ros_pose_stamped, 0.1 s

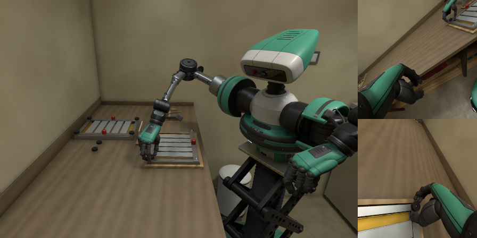R 491 -236 47, 0 0 -100, 88 48 -1, 34, tips 15 22 124, 24 72 126, 7 72 126, -10 40 65, -21 39 59. L 327 310 194, -1 0 -100, -88 48 1, 16, tips 15 -31 125, 23 -61 126, 7 -62 126, -10 -40 66, -21 -39 59. Base. Camera 844 551 573, -49 -79 -38, -86 52 3
right_pose: {position: {x: 0.4909, y: -0.2361, z: 0.0471}, orientation: {x: -0.512, y: -0.859, z: 0.003, w: 0.001}}
right_gripper: {position: 0.0344}
right_thumb: {thumb_x: 0.0149, thumb_y: 0.0222, thumb_z: 0.1244}
right_index: {index_x: 0.0239, index_y: 0.0716, index_z: 0.1259}
right_middle: {middle_x: 0.0067, middle_y: 0.0716, middle_z: 0.1256}
right_ring: {ring_x: -0.0096, ring_y: 0.0402, ring_z: 0.0654}
right_little: {little_x: -0.0215, little_y: 0.0389, little_z: 0.0588}
left_pose: {position: {x: 0.3269, y: 0.3100, z: 0.1940}, orientation: {x: 0.511, y: -0.859, z: -0.002, w: 0.005}}
left_gripper: {position: 0.0156}
left_thumb: {thumb_x: 0.0155, thumb_y: -0.0312, thumb_z: 0.1248}
left_index: {index_x: 0.0233, index_y: -0.0615, index_z: 0.1257}
left_middle: {middle_x: 0.0067, middle_y: -0.0620, middle_z: 0.1256}
left_ring: {ring_x: -0.0100, ring_y: -0.0401, ring_z: 0.0659}
left_little: {little_x: -0.0215, little_y: -0.0392, little_z: 0.0591}
base: {forward: 0.0000, left: 0.0000, turn_left: 0.000}

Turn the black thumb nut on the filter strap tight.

right_pose: {position: {x: 0.4929, y: -0.2374, z: 0.0478}, orientation: {x: -0.375, y: -0.927, z: -0.003, w: -0.002}}
right_gripper: {position: 0.0342}
right_thumb: {thumb_x: 0.0147, thumb_y: 0.0217, thumb_z: 0.1245}
right_index: {index_x: 0.0239, index_y: 0.0717, index_z: 0.1259}
right_middle: {middle_x: 0.0067, middle_y: 0.0714, middle_z: 0.1255}
right_ring: {ring_x: -0.0097, ring_y: 0.0403, ring_z: 0.0652}
right_little: {little_x: -0.0213, little_y: 0.0391, little_z: 0.0588}
left_pose: {position: {x: 0.3274, y: 0.3098, z: 0.1944}, orientation: {x: 0.511, y: -0.859, z: -0.003, w: 0.005}}
left_gripper: {position: 0.0157}
left_thumb: {thumb_x: 0.0153, thumb_y: -0.0314, thumb_z: 0.1250}
left_middle: {middle_x: 0.0067, middle_y: -0.0620, middle_z: 0.1257}
left_ring: {ring_x: -0.0100, ring_y: -0.0400, ring_z: 0.0659}
left_little: {little_x: -0.0212, little_y: -0.0392, little_z: 0.0585}
base: {forward: 0.0001, left: -0.0001, turn_left: 0.000}
